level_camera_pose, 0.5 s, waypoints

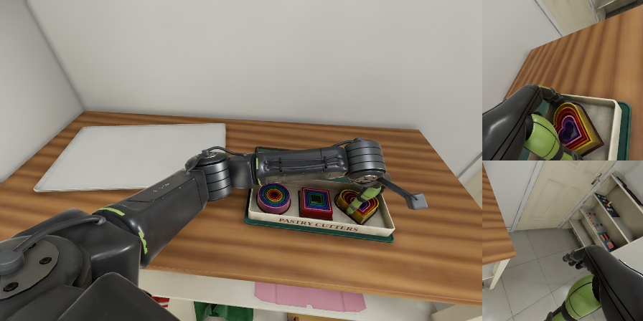R 571 252 -54, 0 100 1, 86 -1 52, 96, tips 15 -12 123, 21 106 124, 4 106 125, -13 107 122, -28 104 102. L 318 480 347, 1 100 2, -82 2 -58, 89, tips 15 5 125, 24 -98 125, 6 -99 125, -10 -41 62, -22 -40 56. Base. Head 30 44. Camera 522, 0 69 72, 100 0 0
R643563236500600501586499552096t500500500i500500500m500500500r500500500l500500500 L580620337501600502418502442089t500500500i500500500m500500500r500500500l500500500 B500500500 E500500

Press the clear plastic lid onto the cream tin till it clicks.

R642563236500600501586499552096 L580609337501600502418502442086t500497500i500504500m500504500r500500503l500501503 E501500
